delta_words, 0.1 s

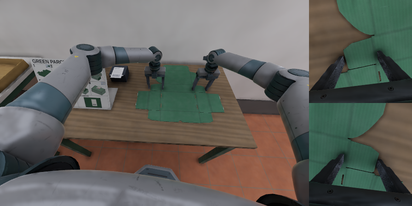R 329 632 579, -4 100 0, 100 4 1, 87. L 10 632 596, 4 100 0, 99 -4 -12, 87. Base. Head 9 54. Camera 646, 0 81 58, 100 0 0

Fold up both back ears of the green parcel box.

R left 5 up 7 tipaway 7 cw 1 close 1 L right 5 up 7 near 1 tipaway 7 tipright 1 close 1 B500500500 E500500
